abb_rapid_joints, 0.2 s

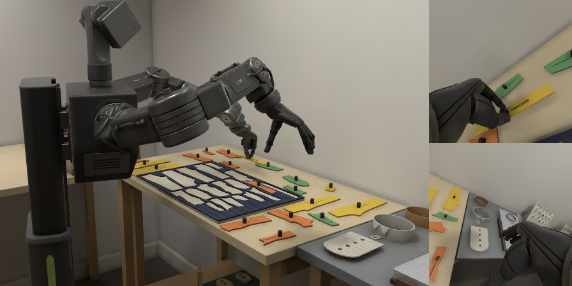R joints 147 74 -127 125 79 -81 65, 457 -321 1122, 0 0 -100, 96 -29 0, 81, tips 13 -10 103, 18 89 104, 3 90 105, -11 90 102, -24 88 86. L joints 101 51 -120 88 58 -56 81, 620 344 921, 0 1 -100, -88 -48 -1, 2, tips 12 -29 105, 13 -50 106, 5 -37 61, -8 -33 55, -18 -33 49. Torso joints 713. Base. Camera -68 -1404 1432, 29 93 -24, 95 -30 0
T_ROB_R: MoveAbsJ [146.8,74.0,-127.1,124.9,78.5,-80.8,65.3], vmax, fine, tool0;
T_ROB_R: g_MoveTo 80.6;
T_ROB_R: Set_thumb [12.6,-10.4,103.3];
T_ROB_R: Set_index [17.7,89.0,104.3];
T_ROB_R: Set_middle [3.3,89.6,105.3];
T_ROB_R: Set_ring [-10.5,89.9,102.2];
T_ROB_R: Set_little [-23.7,87.9,85.8];
T_ROB_L: MoveAbsJ [101.2,51.0,-120.5,87.6,58.3,-56.4,81.0], vmax, fine, tool0;
T_ROB_L: g_MoveTo 2.0;
T_ROB_L: Set_thumb [12.3,-28.8,105.2];
T_ROB_L: Set_index [13.0,-50.0,106.1];
T_ROB_L: Set_middle [5.2,-36.8,61.0];
T_ROB_L: Set_ring [-8.3,-33.4,54.5];
T_ROB_L: Set_little [-18.2,-33.2,48.9];
Set_torso [713.2];
Set_base [0.0,0.0,0.0];

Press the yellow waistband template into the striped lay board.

T_ROB_R: MoveAbsJ [146.7,74.1,-127.2,125.0,78.4,-80.7,65.3], vmax, fine, tool0;
T_ROB_R: Set_thumb [12.5,-10.3,103.3];
T_ROB_L: MoveAbsJ [99.7,43.4,-118.3,89.3,57.7,-61.4,87.8], vmax, fine, tool0;
T_ROB_L: g_MoveTo 0.0;
T_ROB_L: Set_thumb [12.5,-33.0,105.1];
T_ROB_L: Set_index [13.1,-46.5,105.1];
T_ROB_L: Set_middle [5.1,-36.6,61.2];
T_ROB_L: Set_ring [-8.3,-33.5,54.5];
T_ROB_L: Set_little [-18.1,-33.2,49.4];
